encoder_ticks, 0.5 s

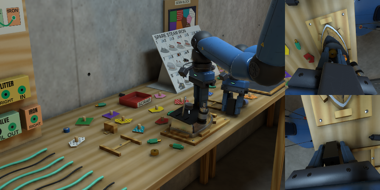R joints -13 9 78 14 -86 91, 469 -72 23, -4 23 -97, 98 18 0, 46. L joints -16 10 90 0 -100 -89, 479 98 93, -1 0 -100, -97 26 1, 24. Torso joints 845. Base. Camera -305 1007 536, 73 -60 -33, -64 -77 -2
1900,2150,2931,2203,1071,3088,46,1862,2160,3073,2048,906,1038,24,845,0,0,2048

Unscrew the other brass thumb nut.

1901,2150,2931,2203,1072,3088,46,1861,2161,3074,2046,904,1764,16,845,0,0,2048
